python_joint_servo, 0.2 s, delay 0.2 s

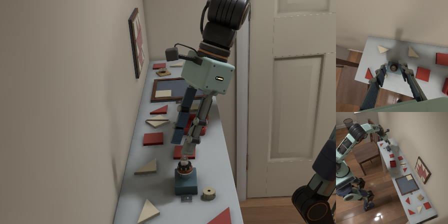R joints 29 46 52 100 -64 37 -134, 649 89 122, 42 7 -91, 14 -99 -1, 44. Torso joints 385. Base. Camera 839 725 518, -22 -87 -44, -95 29 -8
arm.servo_j([0.511, 0.800, 0.916, 1.738, -1.110, 0.639, -2.336])
arm.gripper.move(0.044)
torso.move(0.385)
base.move(0.000, 0.000, 0.000)

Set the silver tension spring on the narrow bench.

arm.servo_j([0.505, 0.805, 0.908, 1.738, -1.118, 0.632, -2.327])
